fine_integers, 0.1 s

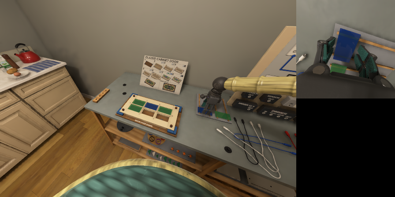R 744 -233 44, 0 0 -100, 100 -3 0, 67. Base. Camera 129 25 619, 69 23 -68, 32 -95 0
74376,-23323,4417,22505,21915,-13,6715,0,0,0

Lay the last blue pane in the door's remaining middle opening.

74342,-23274,3746,22511,21903,14,6715,-6,0,1
